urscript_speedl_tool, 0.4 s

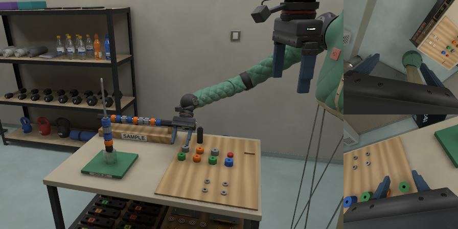R 26 617 1192, -24 71 -67, -94 0 34, 59. L 245 160 589, 0 100 0, -7 0 100, 110. Base. Camera 1503, -1 37 93, 100 2 0

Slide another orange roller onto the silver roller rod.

speedl(in_tool([-0.080, -0.147, 0.028, 0.11, 0.00, -0.09]), a=5) # right
rq_move(117) # right
speedl(in_tool([0.000, 0.000, 0.000, 0.00, 0.00, 0.00]), a=5) # left
rq_move(0) # left
set_base([0.000, 0.000, 0.000])
